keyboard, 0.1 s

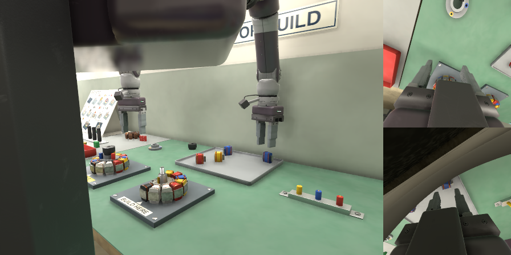R 245 183 739, -1 100 -1, 47 -1 -88, 37. L -224 149 844, 0 100 0, 91 0 -41, 71. Base. Camera 259, 0 17 99, 100 2 0

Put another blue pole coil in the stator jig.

R> d1 f6 w1
